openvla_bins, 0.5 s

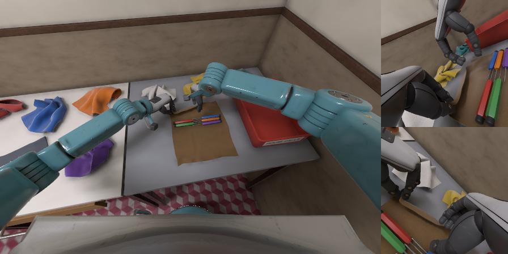R 30 -93 634, 0 62 78, -25 -76 60, 34, tips 15 22 124, 21 71 125, 4 72 125. L -84 -74 661, 31 31 90, -47 87 -14, 0, tips 15 -39 125, 21 -52 126, 5 -49 126. Base. Head 0 57. Camera 555, 0 -54 -84

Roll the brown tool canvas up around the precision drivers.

161 98 151 159 117 121 111 128 126 128 128 130 128 128 130 128 129 126 116 147 94 105 0 128 128 128 128 128 128 128 128 128 128 128 128 128 128
